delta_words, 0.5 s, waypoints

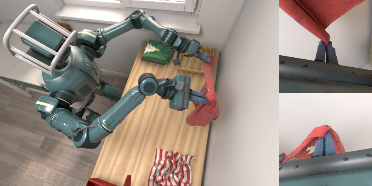R 152 532 214, 91 38 -15, -19 6 -98, 3. L 227 653 461, 82 47 -33, -23 79 56, 4. Base. Camera 1045, -13 89 43, 99 14 0

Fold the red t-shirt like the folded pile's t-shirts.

R right 4 down 60 away 4 tipaway 1 cw 1 tipleft 3 close 2 L right 10 down 62 away 18 tipaway 2 tipleft 3 close 2 B500500500
